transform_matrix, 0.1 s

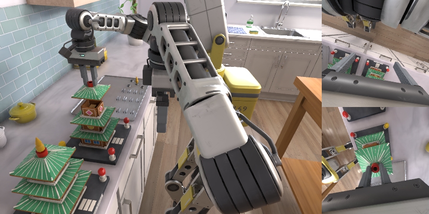R 457 11 1178, 0 -1 -100, 99 -13 0, 23. L 200 259 1232, 0 0 -100, 0 100 0, 110. Base. Camera 206 669 1516, -1 -84 -55, -100 -2 4
right matrix: 0.127 0.992 -0.004 0.457 0.992 -0.127 -0.010 0.011 -0.010 -0.003 -1.000 1.178; gripper: 0.023
left matrix: -1.000 -0.002 0.003 0.200 -0.002 1.000 -0.001 0.259 -0.003 -0.001 -1.000 1.232; gripper: 0.110
base: 0.000 0.000 0.000

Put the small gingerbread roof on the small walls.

right matrix: 0.126 0.992 -0.001 0.454 0.992 -0.126 -0.006 0.038 -0.007 0.000 -1.000 1.166; gripper: 0.021
left matrix: -1.000 -0.002 0.003 0.200 -0.002 1.000 -0.002 0.259 -0.003 -0.002 -1.000 1.233
